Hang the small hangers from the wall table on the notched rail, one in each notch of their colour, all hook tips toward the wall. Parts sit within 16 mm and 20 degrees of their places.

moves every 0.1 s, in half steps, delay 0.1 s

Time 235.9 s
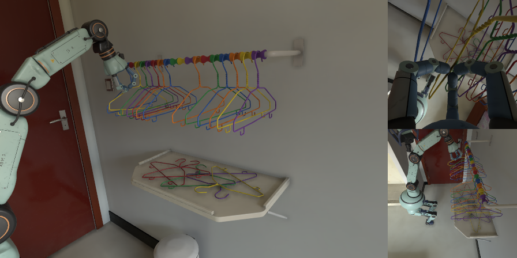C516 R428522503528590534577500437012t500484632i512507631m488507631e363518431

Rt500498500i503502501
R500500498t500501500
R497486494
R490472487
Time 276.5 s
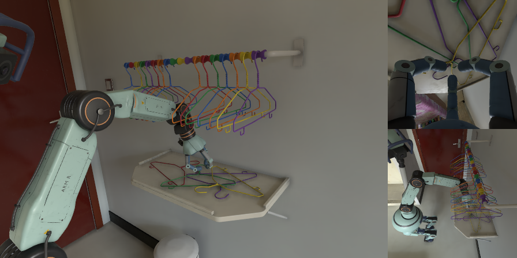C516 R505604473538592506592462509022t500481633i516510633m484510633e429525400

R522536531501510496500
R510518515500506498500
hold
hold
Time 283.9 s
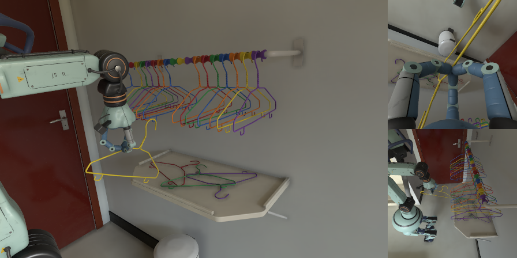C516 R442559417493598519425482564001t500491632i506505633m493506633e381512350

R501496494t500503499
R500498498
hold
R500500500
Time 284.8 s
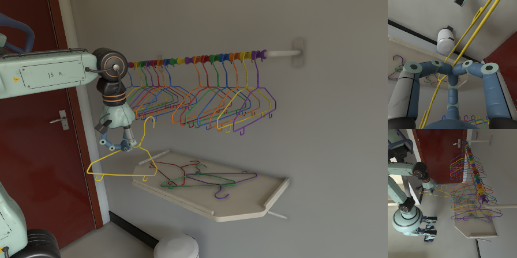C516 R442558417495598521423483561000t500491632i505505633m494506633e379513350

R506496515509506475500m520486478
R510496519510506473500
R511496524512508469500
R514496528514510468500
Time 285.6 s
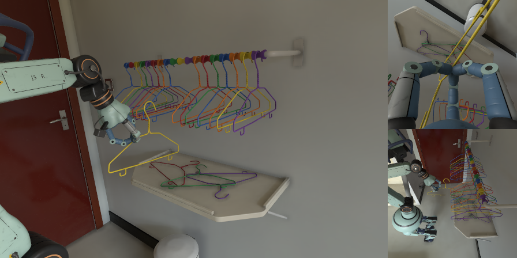C516 R449555428536586535427503568000t500492632i505505633m494506633e390515329

R552454565
R551442559
R540430550
R533420541
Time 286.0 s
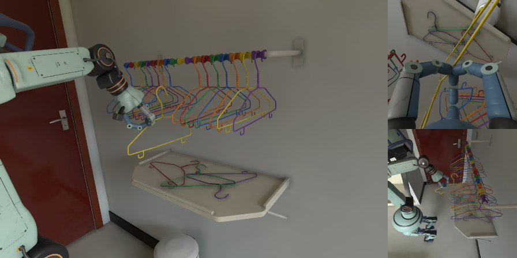C516 R460545442541584536428505569000t500492632i505505633m494506633e396511344

R527414536
R526416532
R524422529
R524432529
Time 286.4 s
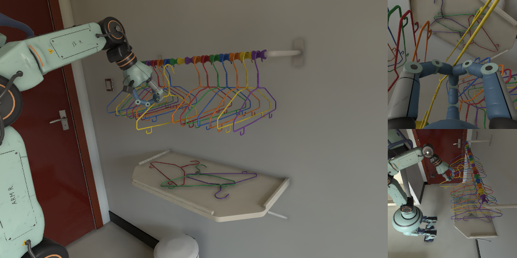C516 R466527450541584536428505569000t500492632i505505633m494506633e402510359

R527450536
R533470541
R531498538
R528518532
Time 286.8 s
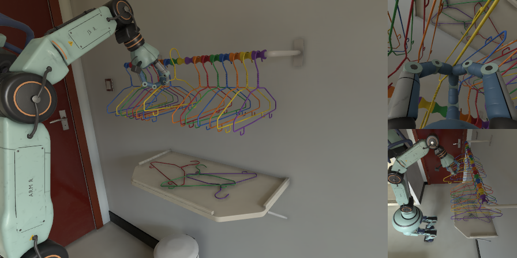C516 R473515458541584536428505569000t500492632i505505633m494506633e410512374

R519526523
R512530516
R507528509
R503522504
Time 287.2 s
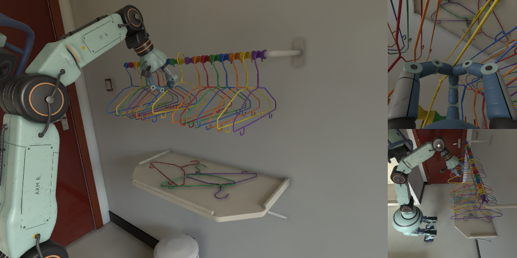C516 R477521463541584536428505569000t500492632i505505633m494506633e412513378

R502514502
R500510502
hold
R500502500
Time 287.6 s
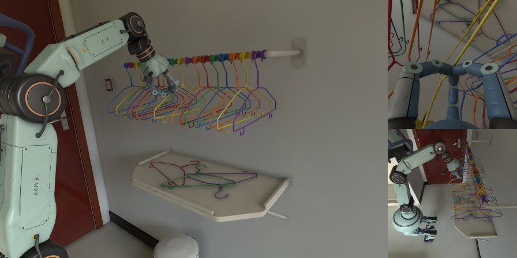C516 R478524464541584536428505569000t500492632i505505633m494506633e412512376

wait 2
Rt500516487
R500502502t500510491i487490485m513490485
Rt500499498i500498495m500497495
R498502502t500491500i510503499m491503499
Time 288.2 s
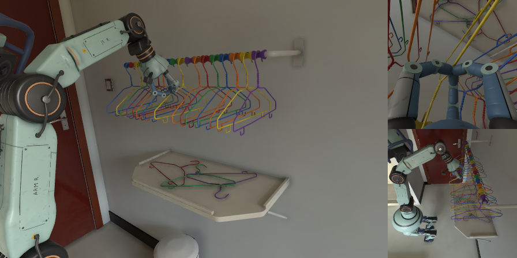C516 R478525465541584536428505569000t500491632i505505632m494506633e412512376

R498502502t500489502i511504501m489504501
Rt500490502m490504501
R500500502t500496501m495502501
R498498502
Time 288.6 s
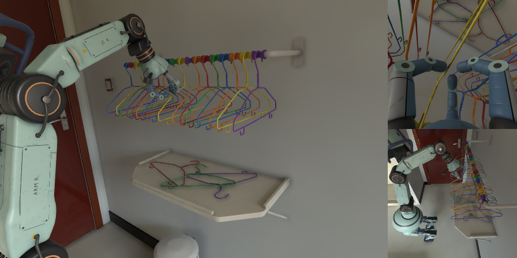C516 R478525465541584536428505569021t500480633i515509632m484509632e412512376

R493486495t500501500
R486472486500502500500
R475462478504510501500
R467460477510522503500
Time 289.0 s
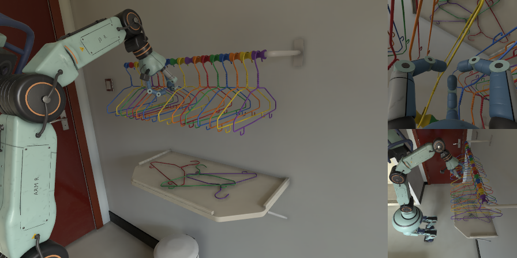C516 R475521463541584536429505570022t500481633i516509633m483509632e412512376

R461474477518538504500
R460490479524550505500
R461502477526554503500
R462508479528554504500
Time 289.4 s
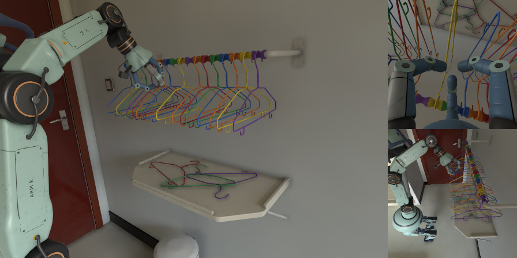C516 R467516458550580534454491588022t500481633i516509633m483509632e409511369

R464514479530552504500
R466518481532552502500
R470524484532552502500
R473530490532552500500
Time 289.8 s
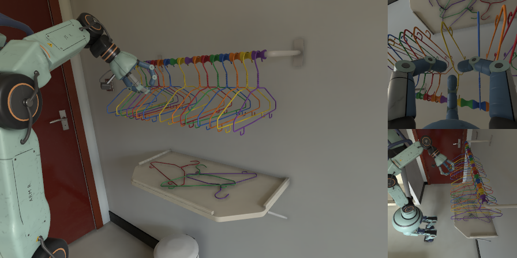C516 R460519453561573530491469595022t500481633i516509633m483509632e410511358

R480534497528548500500
R488532502522540499500
R494528503516530498500
R497522506512520498500
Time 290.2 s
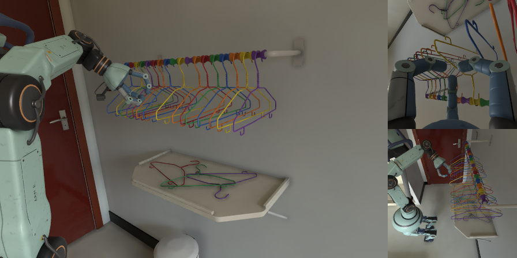C516 R456526453571567522520451585022t500481633i516509633m483509632e413511356

R499512504506510499500
hold
R500502500
R500500500500500500500
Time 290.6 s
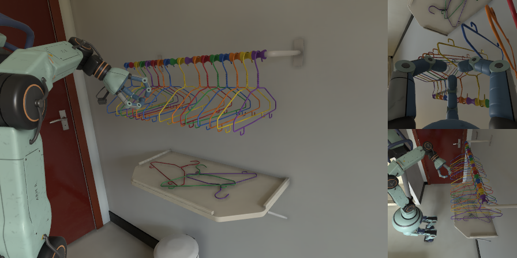C516 R456528453573566520525447581022t500481633i516509633m483509632e413511358

R500500500
hold
hold
B496500500
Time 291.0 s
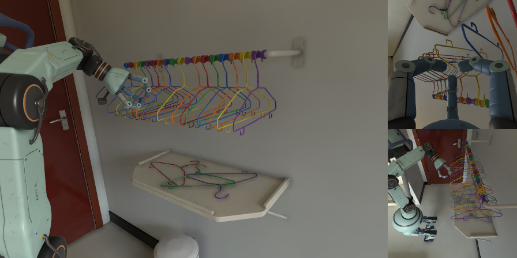C516 R456529453573566520525447581022t500481633i516509633m483509632e413511358

B486500500
B474501500
B468501500
B475500500
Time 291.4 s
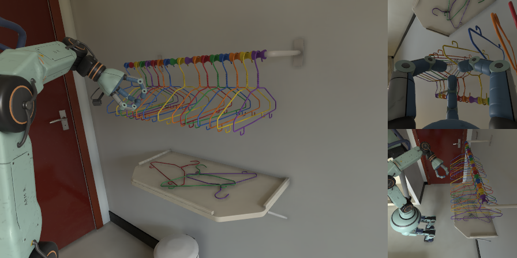C516 R452529448573566520526448581022t500481633i516509633m483509632e410511353

hold
hold
hold
hold
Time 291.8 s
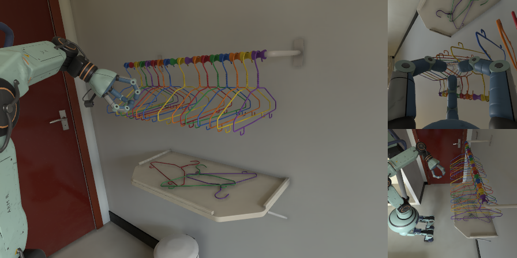C516 R449529444573566520525448581022t500481633i516509633m483509632e406511348

hold
hold
hold
hold
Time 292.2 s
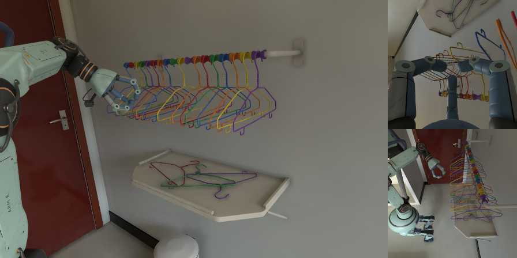C516 R449529444573566520525447581022t500481633i516509633m483509632e406511348

hold
hold
R500504500
R502516502e504516503
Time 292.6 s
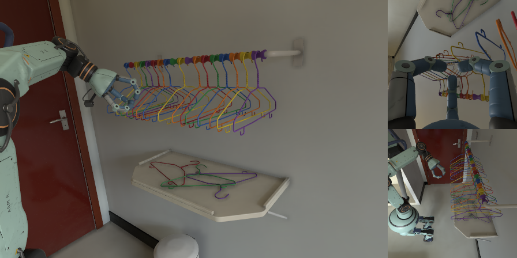C516 R449529444573566520525447581022t500481633i516509633m483509632e406511348

R502532502e509536505
R502546502e514548504
R502552500e514548500
R500546498e514546500
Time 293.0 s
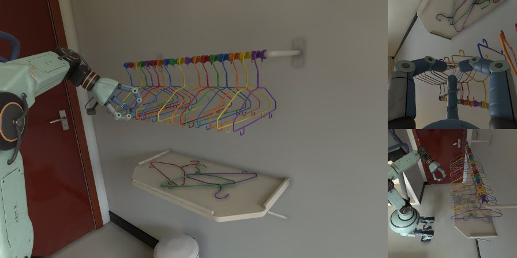C516 R449537444573566520525448581022t500481633i516509633m483509632e408517349

R498538498e516544502
R498534500e514542502
R498526498e512538504
Re508522501
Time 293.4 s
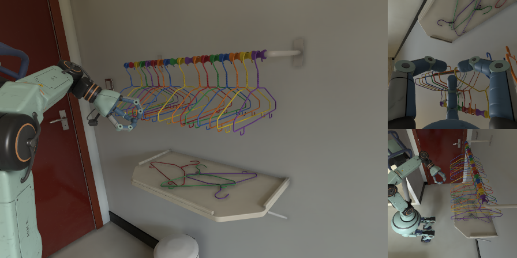C516 R449545444573566520525447581022t500481633i516509633m483509632e411527349

hold
hold
R500502500
hold
R500504500502502500500
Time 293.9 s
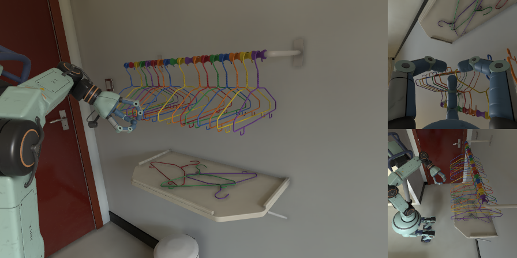C516 R449546444573566520525447581022t500481633i516509633m483509632e412530349

R503512504506508501500
R507522507510516503500
R508536513516526504500
R512550516524534505500
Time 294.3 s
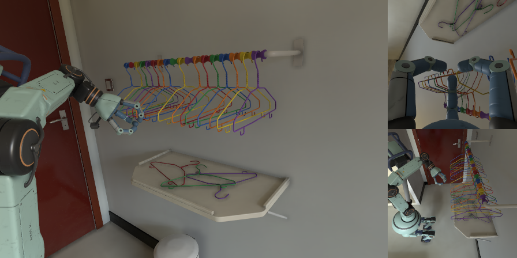C516 R450548444573566518531445577022t500481633i516509633m483509632e411530350

R516562518529542506500
R520570519533546506500
R521576521536546503500
R523580521538544501500
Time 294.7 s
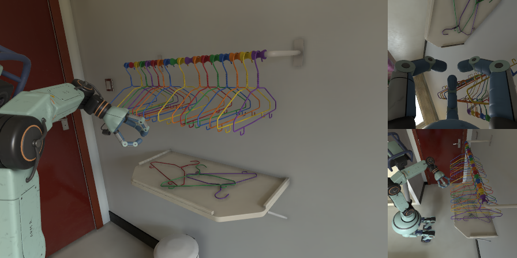C516 R453561448574566509553433551022t500481633i516509633m483509632e409529356

R525582526536544499500
R526582530535546495500
R527582538533546492500
R528580544529546492500
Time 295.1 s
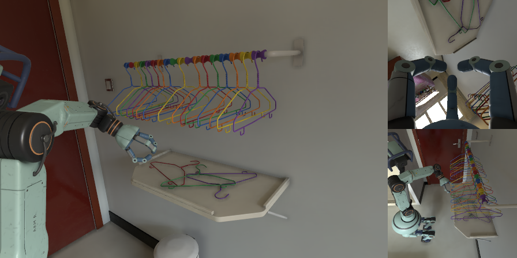C516 R459579454577563501563423510022t500481633i516509633m483509632e408530367

R527576552525548491500
R524570560523548491500
R525564566521552493500
R527556568517552496500
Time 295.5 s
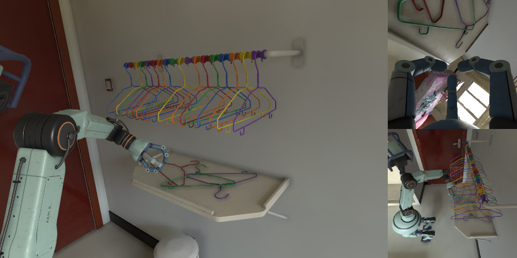C516 R465596464578560484555421472022t500481633i516509633m483509632e409537390

R529546566516548502500
R528536560515542510500
R528530548514536516500
R524524535514528518500
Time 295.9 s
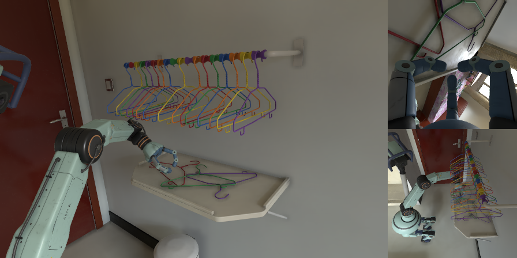C516 R471606478567565464541427445022t500481633i516509633m483509632e413555416

R517516522512518516500
R512512514509512511500
hold
R502502502
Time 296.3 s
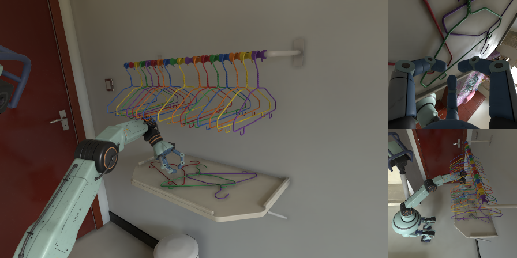C516 R474611483552575460539437433022t500481633i516509633m483509632e418566425

hold
hold
R502506502503502504500
R503512504507506511500
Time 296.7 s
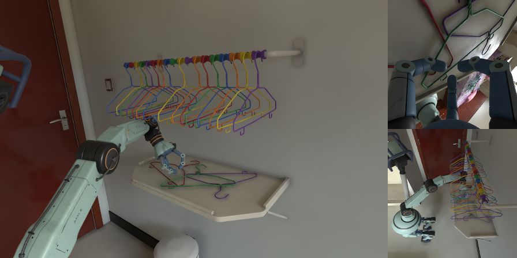C516 R474611484552575460539437432022t500481633i516509633m483509632e419567425

R507518507510512517500
R509522507513514524500
R509524505517514526500
R510522503519514527500
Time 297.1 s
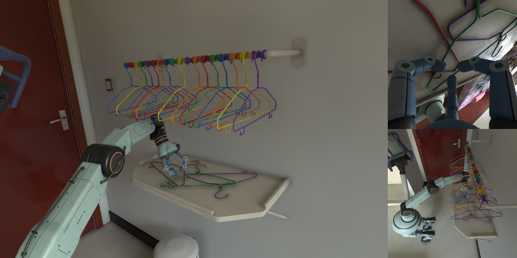C516 R475615485539584462541447425022t500481633i516509633m483509632e423572427

R508520503517512524500
R506516503513508520500
R504512501510506515500
R504510499507506511500
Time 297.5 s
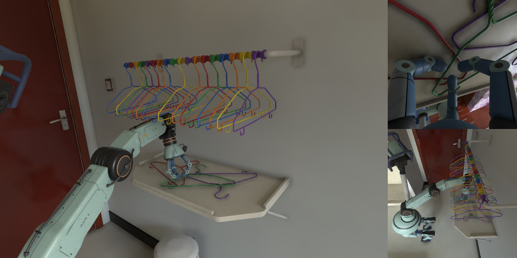C516 R476620486520593470542464416022t500481633i516509633m483509632e428574426

hold
hold
hold
Rt500504501i496498500m504498500
hold
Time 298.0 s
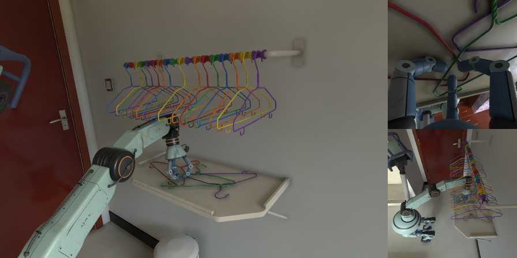C516 R476621486514595473541470414021t500482632i516509633m483509632e430574426

Rt500504500i495498500m504498500
Rt500504500i495498500m504498500
Rt500504500i496497500m504498500
Rt500504500i496497500m504498500
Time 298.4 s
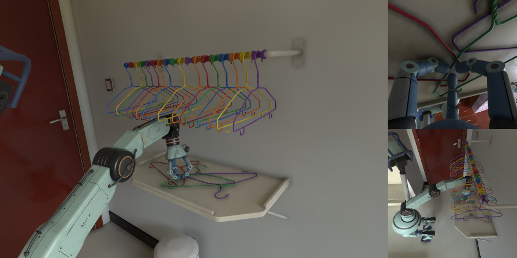C516 R477621486514595473541470414011t500487632i511507633m488507632e430574426

Rt500504500i496497500m504498500
R500502500500500500500t500504500i495497500m504498500
Rt500499500i495497499m504497500
Rm505496499
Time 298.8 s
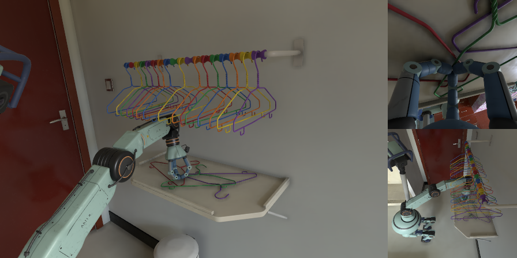C516 R477621486515595473541469414003t500491633i507505634m492506633e430574426

Rt500504497i495496495m505496495
hold
R498500500498500498500
R496494499497500496500t500506497i494496495m506496495
R496488499495500491500
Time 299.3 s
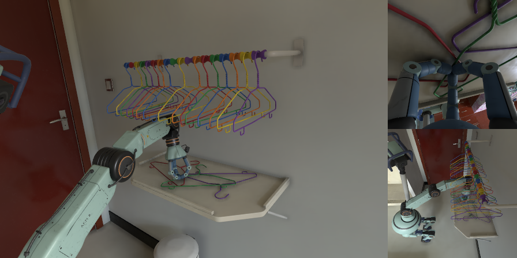C516 R477621486515595473541469414002t500490632i506505633m493505633e430574426

R496486497494500487500t500506497i493495494m507495494
R497484496490500483500t500507496i492494493m508495493
R497482492487500476500
R499478490484500470500i491493492m509494493
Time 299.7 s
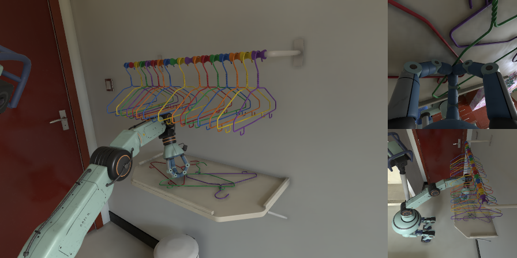C516 R476618485524592468538461416001t500491632i506505633m493505633e427573427

R500470486483502463500t500508495i490492491m509493492
R500464482483502457500
R499458476484500453500t500509494i489492490m510493491
R486454466486496454500i489491489m511492490
